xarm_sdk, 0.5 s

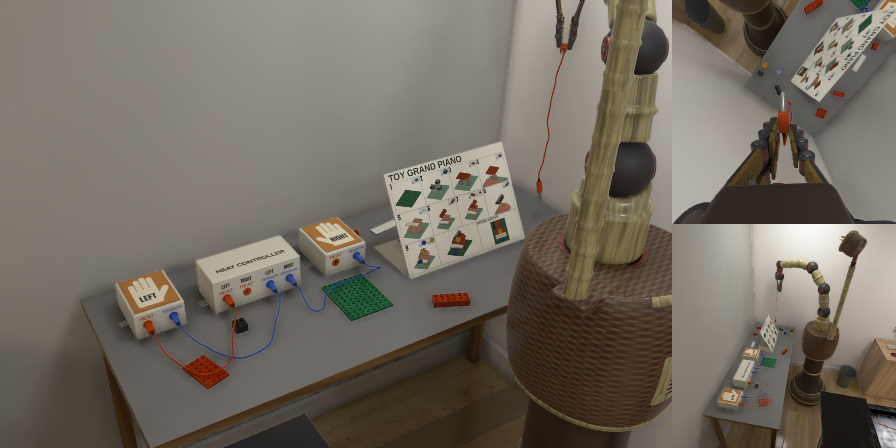R 478 -453 580, -3 -3 -100, 88 47 -4, 15. Base. Camera -597 1283 1207, 64 -56 -52, -66 -75 0
arm.set_servo_cartesian([477.8, -453.5, 580.2, -177.8, 0.6, 118.3])
arm.set_gripper_position(95)
base.move(0.0, 0.0, 0.0)

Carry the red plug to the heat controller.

arm.set_servo_cartesian([451.5, -407.5, 582.4, -178.1, 0.1, 112.6])
arm.set_gripper_position(0)
